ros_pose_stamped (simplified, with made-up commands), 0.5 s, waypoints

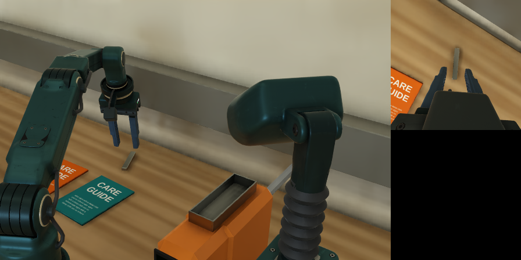R 420 191 64, 23 11 -97, 43 -90 0, 35. Camera -325 -512 623, 73 50 -46, 57 -82 2
pose: {position: {x: 0.4202, y: 0.1914, z: 0.0636}, orientation: {x: -0.968, y: -0.216, z: -0.126, w: 0.029}}
gripper: {position: 0.0349}

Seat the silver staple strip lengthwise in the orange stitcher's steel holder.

pose: {position: {x: 0.4319, y: 0.1970, z: 0.0161}, orientation: {x: -0.966, y: -0.218, z: -0.136, w: 0.030}}
